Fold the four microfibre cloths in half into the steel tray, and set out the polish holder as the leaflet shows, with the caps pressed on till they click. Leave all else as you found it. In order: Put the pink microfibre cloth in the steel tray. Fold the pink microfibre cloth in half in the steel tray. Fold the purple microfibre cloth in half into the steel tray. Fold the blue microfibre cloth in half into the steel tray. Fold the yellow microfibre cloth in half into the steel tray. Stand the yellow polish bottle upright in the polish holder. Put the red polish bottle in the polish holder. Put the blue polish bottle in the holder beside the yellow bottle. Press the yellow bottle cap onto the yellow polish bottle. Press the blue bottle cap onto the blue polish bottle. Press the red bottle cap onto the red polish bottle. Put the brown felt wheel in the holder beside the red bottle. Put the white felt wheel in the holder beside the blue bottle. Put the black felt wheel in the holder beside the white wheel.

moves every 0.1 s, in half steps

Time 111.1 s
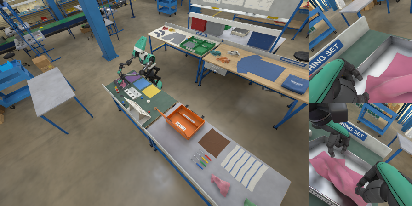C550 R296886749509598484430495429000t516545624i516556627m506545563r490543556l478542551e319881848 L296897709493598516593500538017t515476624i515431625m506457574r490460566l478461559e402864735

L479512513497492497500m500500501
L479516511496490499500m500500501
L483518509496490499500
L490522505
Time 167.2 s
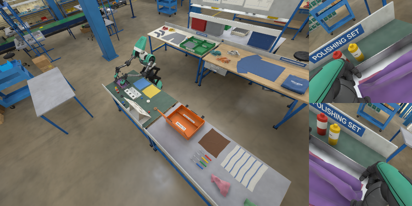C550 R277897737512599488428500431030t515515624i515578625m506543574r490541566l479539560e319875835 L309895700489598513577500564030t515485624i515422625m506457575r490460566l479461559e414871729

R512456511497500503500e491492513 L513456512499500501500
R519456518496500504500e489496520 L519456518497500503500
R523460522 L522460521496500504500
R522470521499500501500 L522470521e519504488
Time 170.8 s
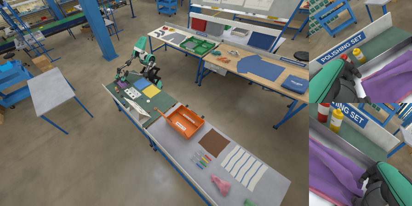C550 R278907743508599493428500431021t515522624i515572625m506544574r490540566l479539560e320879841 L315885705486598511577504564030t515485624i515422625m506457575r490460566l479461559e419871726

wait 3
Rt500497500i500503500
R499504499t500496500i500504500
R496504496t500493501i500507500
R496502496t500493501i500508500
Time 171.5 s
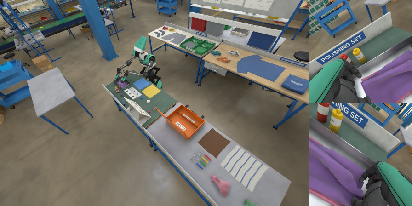C550 R278907742507599493428500431026t515518624i515575625m506544574r490540566l479539560e320879841 L315885706486598511577504564030t515485624i515422625m506457575r490460566l479461559e419871726

R496504496t500492500i500509500
R496504496t500493500i500508500
R496504496t500492500i500509500
R496504496t500492500i500509500
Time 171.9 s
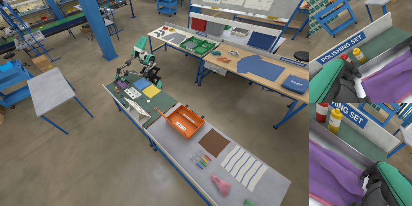C550 R277907741507599493428500431038t515511624i515584625m506544574r490540566l479539560e320878840 L315885705486598511577504564030t515485624i515422625m506457575r490460566l479461559e419871726

R496504496t500491500i500509500
R497504494
R497502494t499491499i500507499
R496502496
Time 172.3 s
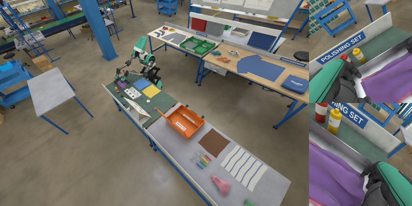C550 R276907740508599493428501431051t515502624i515593625m506544574r490540566l479539560e320877838 L315885705486598511577504564030t515485624i515422625m506457575r490460566l479461559e419871726

Rt500499500i500499500
R499502499t500512501i500488501m500500498r500500499l500500498
Rt501521500i501479501m500500497r500500497
Rt501525499i501478499m500500497l501500497
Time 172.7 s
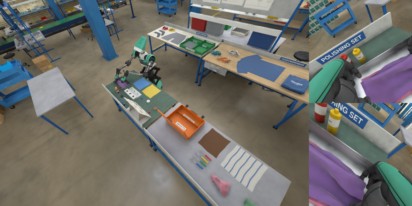C550 R276907740508599493428501431033t515513624i516578626m506544572r490540564l479539558e319877838 L315885706486598511577504564030t515485624i515422625m506457575r490460566l479461559e419871726

Rm500500497r500500497
Rt500512499i500491499m500500497r500500497l501501497
Rt500505500i500496500m500500497r500500497
Ri500498500m500500497r500500497l500500498
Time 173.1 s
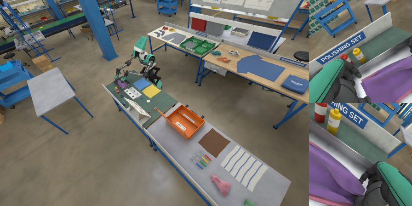C550 R276907740508599493428501431014t516526624i516567625m506544568r490540561l479540555e319877838 L315885705486598511577504564030t515485624i515422625m506457575r490460566l479461559e419871726

Rm500500497l500500498
Rt499501500m500500499r499501499l500501499
R501504501t499499501i499502501l500501500
R503504503t499488502i499512502m500500503r500500502l500500502
R504504507t499474502i499525502m500500506r500499504l500499504
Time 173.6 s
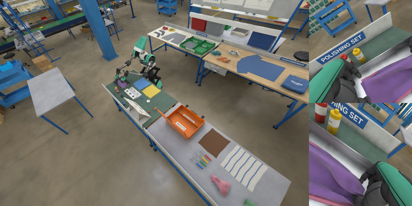C550 R276907740508599493428500431017t515525624i515571626m506544567r490541560l479541554e320877838 L315885705486598511577504564030t515485624i515422625m506457575r490460566l479461559e419871726

R504504507t500470500i500527500m500500506l500500503
R506506505t500474498m500500505l500500503
R504506504t500482496r500500502
Rt500488497r500500502
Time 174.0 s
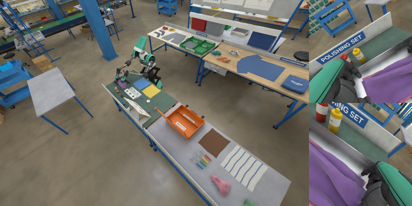C550 R277907741508599493428501431062t515493624i515597626m506543574r490540564l478540558e320878839 L315885705486598511577503564030t515485624i515422625m506457575r490460566l479461559e419871726

R503502503r500500502
R501500501t500498500l501499501
Rt500501500
Rt500504501
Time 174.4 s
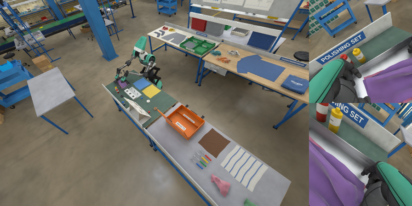C550 R277908741508599493428501431069t516487623i515598626m506544574r490540566l479539559e320878840 L315885705486598511577504564030t515485624i515422625m506457575r490460566l479461559e419871726

Rt499505501
Rt499506501
Rt499506501
Rt499506501
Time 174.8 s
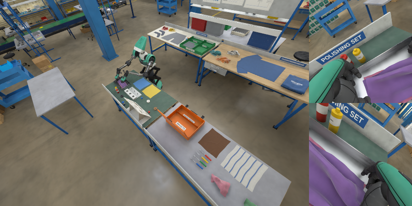C550 R277907741508599493428501431064t515492623i515598626m506544574r490540566l479539559e320878840 L315885705486598511577504564030t515485624i515422625m506457575r490460566l479461559e419871726

hold
Rt500504501
Rt500504501
R500500500
R500494500
R500486500
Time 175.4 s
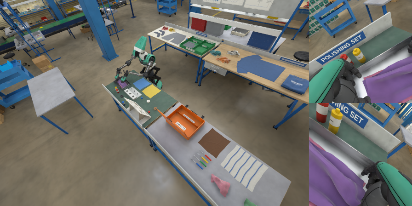C550 R277907741508599493428501431059t515497625i515598626m506544574r490540566l479539559e320878839 L315885705486598511577503564030t515485624i515422625m506457575r490460566l479461559e419871726

R500474500
R501464501t500499500
R503460500t500498500
R503460500t500503500i500497500
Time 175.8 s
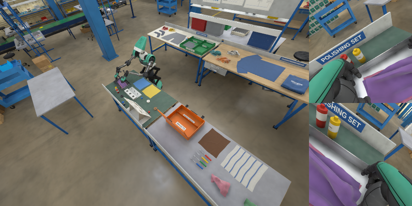C550 R277899741508599493428500431060t515496625i515598626m506544574r490540566l479539559e318876839 L315885705486598511577504564030t515485624i515422625m506457575r490460566l479461559e419871726

R504462501499500499500t501509500i500492500
R507462504496500499500t501510500i500490500
R514462505493500499500t500510500i500490500
R520466508493500499500t500510500i500490500
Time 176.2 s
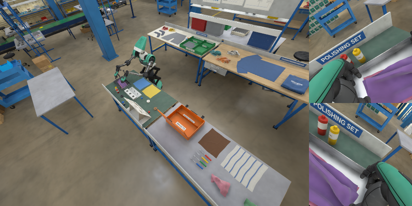C550 R280891742508599489428498431042t515508625i515586626m506544574r490540566l479539559e318875839 L315885705486598511577503564030t515485624i515422625m506457575r490460566l479461559e419871726

R523468508494500497500t500510500i500490500
R522472509494500497500t500499500i500500499
R517480508t500506499i500493499m500500499r500501499l500500499
R511488505t500500499i500497500m500500501r500500501l500500501
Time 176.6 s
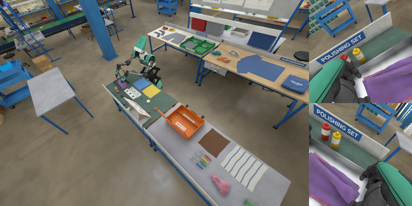C550 R284886743509599486428497431031t515515624i515578625m506544574r490540565l479539559e317876841 L315885705486598511577503564030t515485624i515422625m506457575r490460566l479461559e419871726

Rt500503499m500500501r500500501l500500501
Rt500503500i500496500m500500501l500500501
Rt500500501i499500500
Rt500501501i500501500
Ri500502500 B500501500
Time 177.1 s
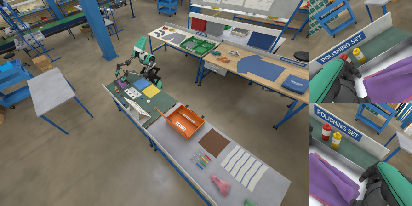C550 R284886743510599486428497431029t515516625i515576626m506543575r490540566l479539560e317876841 L315885705486598511577503564030t515485624i515422625m506457575r490460566l479461559e419871726

Rt500501500 B499507499
B499518498
B499530497
B498540497
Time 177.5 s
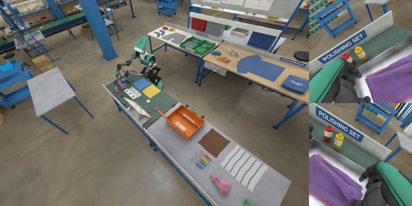C550 R288886740510598485427497431028t515517625i515577625m506543575r490540566l479539560e322876837 L319885702487599511577504563030t515485624i515422625m506457575r490460566l479461559e423871721

B497548496
B497554495
R503498500 B498558494
B497560494
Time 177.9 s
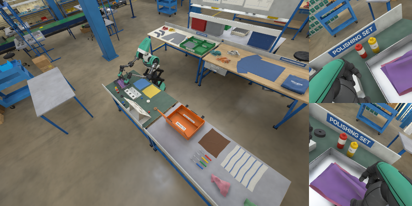C550 R304886726509599485426497432028t515517625i515577625m506543575r490540566l479539560e339876823 L334884687487598511578504562030t515485624i515422625m506457575r490460566l479461559e438871706

B497560494
B497558495
B498553495
B498546495
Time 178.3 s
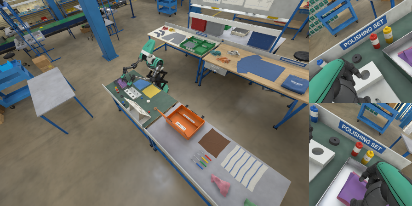C550 R320886710509599486425497434028t515517625i515577625m506543575r490540566l479539560e357876807 L350885671487598512579504561030t515485624i515422625m506457575r490460566l479461559e454871688

B498537496
B498527498
B499517499
hold
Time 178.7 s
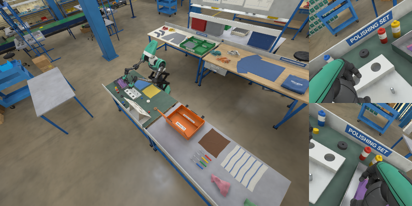C550 R329886702509599486425497434028t515517625i515577625m506543575r490540566l479539560e366876799 L358885663487598512580504560030t515485624i515422625m506457575r490460566l479461559e462871679

hold
R495500503498500499500
R499500502
hold
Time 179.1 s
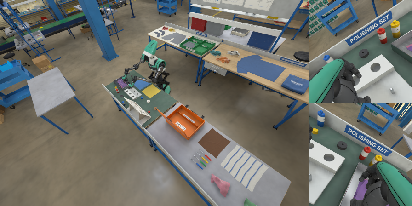C550 R328886703509598485425497434028t515517625i515577625m506543575r490540566l479539560e366876799 L357885664487598512580503560030t515485624i515422625m506457575r490460566l479461559e462871679

hold
hold
hold
R509500502 L510498503t500499500i500501500
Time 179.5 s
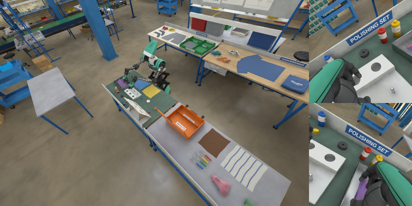C550 R328886702509598485425497434028t515517625i515577625m506543575r490540566l479539560e366876799 L357885663487598512580503560030t515485624i515422625m506457575r490460566l479461559e462871679

R520498504 L523498507t500497500i500503500m500500499
R535498509 L541500511t501490499i501509499m500500498r500500498l500500499
R548500512 L552500516t500497500i500503500m500499500r499500500l501500500
R555502516 L561500518501500498500t500502500i500499500r500500501
